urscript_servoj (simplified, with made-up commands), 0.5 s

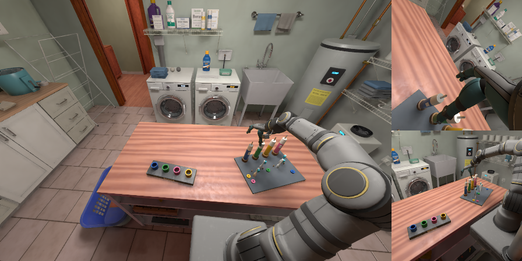R joints 69 28 58 97 2 39 -45, 527 -103 219, 0 0 -100, 91 41 0, 81, tips 13 -10 103, 20 89 104, 6 89 105. Torso joints 586. Base. Camera 22 166 723, 73 6 -68, 9 -100 0
servoj([1.1982, 0.4937, 1.0116, 1.6901, 0.0276, 0.6845, -0.7885])
rq_move(0)
set_thumb([0.013, -0.010, 0.103])
set_index([0.020, 0.089, 0.104])
set_middle([0.006, 0.089, 0.105])
set_torso([0.586])
set_base([0.000, 0.000, 0.0000])

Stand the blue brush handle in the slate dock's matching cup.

servoj([1.1745, 0.5532, 0.9762, 1.7370, 0.0029, 0.5881, -0.8128])
rq_move(112)
set_thumb([0.013, 0.010, 0.105])
set_index([0.020, 0.065, 0.106])
set_middle([0.005, 0.067, 0.105])
